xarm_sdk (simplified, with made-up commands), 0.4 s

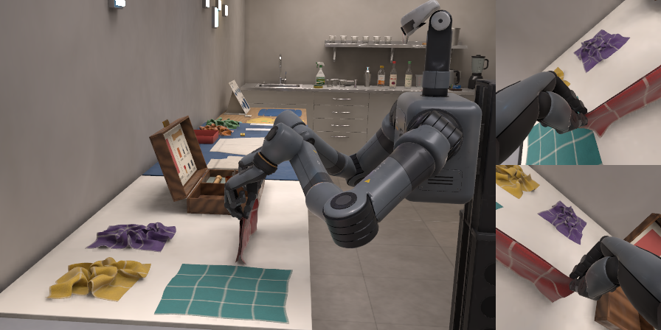R 531 -130 982, 1 2 -100, 100 6 1, 0, tips 16 35 124, 24 50 125, 6 50 125, -14 43 56. L 522 107 981, -1 -1 -100, -100 -7 1, 0, tips 17 -36 124, 24 -51 125, 6 -50 123, -14 -43 56. Base. Camera 293 1499 1415, 15 -97 -21, -99 -15 1
right.set_servo_cartesian([531.4, -129.7, 982.2, 179.4, -0.9, 93.3])
right.set_gripper_position(0)
right.move_thumb(16.4, 35.5, 123.6)
right.move_index(23.7, 49.9, 124.7)
right.move_middle(5.6, 49.9, 124.7)
right.move_ring(-13.6, 42.8, 56.0)
left.set_servo_cartesian([521.8, 107.5, 981.1, 179.3, -0.7, -86.2])
left.set_gripper_position(0)
left.move_thumb(16.5, -35.8, 124.3)
left.move_index(23.8, -50.7, 125.0)
left.move_middle(5.6, -49.7, 123.4)
left.move_ring(-13.5, -42.6, 56.3)
base.move(0.0, 0.0, 0.0)

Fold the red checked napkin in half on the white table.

right.set_servo_cartesian([567.0, -127.2, 958.5, 179.2, -1.0, 93.4])
right.move_thumb(19.7, 62.8, 111.9)
right.move_index(22.7, 34.8, 118.2)
right.move_middle(5.6, 37.7, 117.3)
right.move_ring(-13.4, 42.6, 56.1)
left.set_servo_cartesian([558.4, 109.7, 958.2, 179.6, -0.8, -86.2])
left.move_thumb(20.4, -65.7, 111.6)
left.move_index(22.7, -34.0, 117.7)
left.move_middle(5.6, -39.5, 117.3)
left.move_ring(-13.4, -42.5, 56.4)
